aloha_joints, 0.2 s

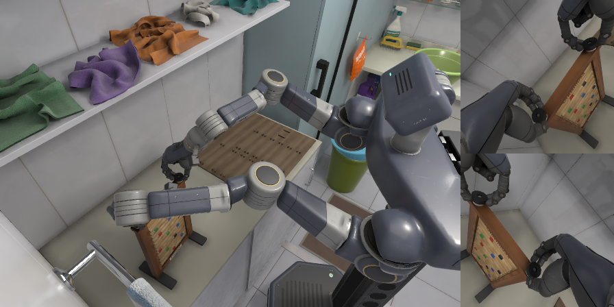R joints 14 107 -89 69 74 -77 59, 622 -23 1138, 0 0 -100, 100 -1 0, 25, tips 16 25 125, 24 64 125, 6 65 126, -10 43 56, -22 42 51. L joints -16 102 88 39 -62 -87 -67, 691 154 1137, 0 0 -100, -70 72 0, 24, tips 17 -28 124, 24 -66 125, 6 -67 125, -10 -43 56, -22 -42 51. Torso joints 610. Base. Camera 377 571 1852, 9 -70 -70, -99 -14 0
[-0.286, 1.786, 1.541, 0.689, -1.084, -1.510, -1.175, 0.25, 0.017, -0.028, 0.124, 0.024, -0.066, 0.125, 0.006, -0.067, 0.125, -0.010, -0.043, 0.056, -0.022, -0.042, 0.051, 0.237, 1.861, -1.549, 1.203, 1.286, -1.340, 1.031, 0.26, 0.016, 0.025, 0.125, 0.024, 0.064, 0.125, 0.006, 0.065, 0.126, -0.010, 0.043, 0.056, -0.022, 0.042, 0.051, 0.610, 0.000, 0.000, 0.000]

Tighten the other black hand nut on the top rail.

[-0.436, 1.782, 1.490, 0.884, -1.165, -1.373, -0.933, 0.34, 0.016, -0.022, 0.124, 0.024, -0.071, 0.125, 0.006, -0.072, 0.125, -0.010, -0.043, 0.057, -0.022, -0.042, 0.052, 0.269, 1.846, -1.523, 1.215, 1.306, -1.299, 0.923, 0.34, 0.013, 0.021, 0.124, 0.024, 0.070, 0.125, 0.006, 0.070, 0.126, -0.010, 0.042, 0.057, -0.022, 0.042, 0.052, 0.609, 0.000, 0.000, 0.000]
